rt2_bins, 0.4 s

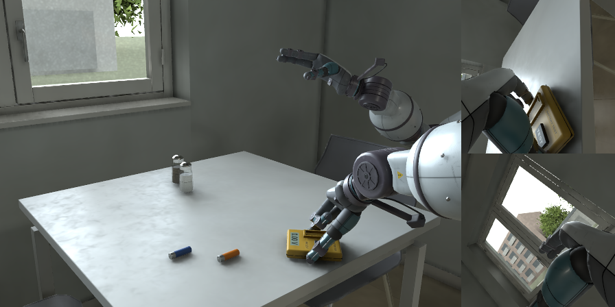R 777 -91 348, 69 72 10, 65 -67 35, 119, tips 21 -14 152, 30 130 154, 6 130 155. L 643 330 18, 55 10 -83, -18 98 0, 64, tips 21 0 154, 21 -114 155, 9 -54 83. Camera 531 1183 449, 32 -91 -27, -94 -33 0

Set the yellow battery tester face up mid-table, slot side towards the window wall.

0 128 128 128 128 128 128 0 128 128 128 128 128 128 128 128 128 136 123 146 127 128 135 149 128 128 128 128 128 128 128 128 125
